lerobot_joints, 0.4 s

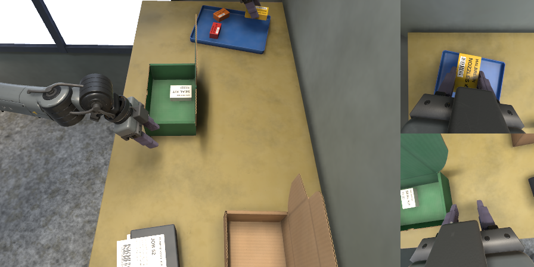R joints 11 -3 -19 91 -28 -74 14, 537 -15 120, 39 26 -88, 55 -83 0, 46. L joints 15 30 33 61 -43 -53 25, 519 662 97, 47 17 -87, 34 -94 -1, 50. Torso joints 561. Base. Camera 863 -280 800, -28 43 -86, 84 54 0
{"right_j1.pos": 11.5, "right_j2.pos": -3.0, "right_j3.pos": -18.8, "right_j4.pos": 90.9, "right_j5.pos": -27.7, "right_j6.pos": -73.7, "right_j7.pos": 14.1, "right_grip.pos": 49, "left_j1.pos": 14.5, "left_j2.pos": 30.5, "left_j3.pos": 33.2, "left_j4.pos": 61.3, "left_j5.pos": -42.5, "left_j6.pos": -52.7, "left_j7.pos": 24.9, "left_grip.pos": 53, "t1.pos": 560.8, "forward.pos": 0.0, "left.pos": 0.0, "turn_left.pos": 0.0}

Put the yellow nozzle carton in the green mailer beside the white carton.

{"right_j1.pos": 11.5, "right_j2.pos": -3.0, "right_j3.pos": -18.9, "right_j4.pos": 90.8, "right_j5.pos": -27.6, "right_j6.pos": -73.7, "right_j7.pos": 14.1, "right_grip.pos": 49, "left_j1.pos": 4.4, "left_j2.pos": 19.3, "left_j3.pos": 40.0, "left_j4.pos": 86.8, "left_j5.pos": -52.2, "left_j6.pos": -63.7, "left_j7.pos": 36.7, "left_grip.pos": 50, "t1.pos": 560.9, "forward.pos": 0.0, "left.pos": 0.1, "turn_left.pos": 0.0}
